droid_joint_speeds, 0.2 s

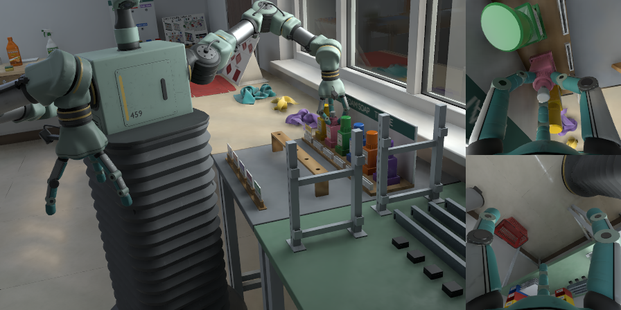R joints 99 55 -80 112 -126 131 101, 437 -284 238, 0 0 -100, 0 100 0, 142, tips 0 -82 147, 71 41 147, -71 41 147. L joints 51 119 -80 106 -102 71 -130, 170 652 98, 2 6 -100, -15 -99 -6, 27, tips 0 22 146, 18 -11 146, -19 -11 146. Torso joints 330. Base. Camera 1283 -484 620, -79 50 -37, 56 82 -9

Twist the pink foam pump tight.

[0.00, 0.00, 0.00, 0.00, 0.00, 0.00, 0.00, 0.00, 0.000, 0.000, 0.000, 0.000, 0.000, 0.000, 0.000, 0.000, 0.000, -0.19, -0.12, 0.12, -0.36, 0.38, 0.14, -1.93, 0.91, 0.000, 0.000, 0.000, 0.000, 0.000, 0.000, 0.000, 0.000, 0.000, 0.000, 0.000, 0.000, 0.00]
